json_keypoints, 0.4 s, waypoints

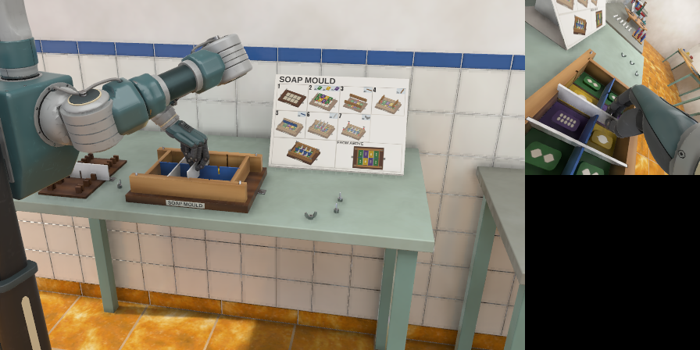R 491 -101 82, 3 -1 -100, 25 -97 2, 0, tips 15 39 124, 24 53 125, 6 53 125, -10 42 56, -22 42 51. Base. Camera -636 -881 669, 81 41 -42, 45 -89 -1
{"arm": {"points": [486.8, -99.5, 202.2, 488.1, -91.1, 82.0, 493.1, -110.4, 82.4], "thumb": [14.9, 38.7, 124.0], "index": [23.6, 53.4, 125.5], "middle": [6.4, 53.4, 125.2], "ring": [-9.8, 42.1, 56.1], "little": [-21.9, 41.8, 50.7]}, "base": [0.0, 0.0, 0.000]}

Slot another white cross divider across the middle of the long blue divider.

{"arm": {"points": [487.2, -99.5, 191.0, 488.6, -91.0, 70.9, 493.6, -110.3, 71.2], "thumb": [15.9, 48.6, 120.3], "index": [22.4, 48.0, 123.5], "middle": [5.4, 48.7, 123.3], "ring": [-9.9, 42.3, 56.0], "little": [-21.2, 41.1, 51.3]}}
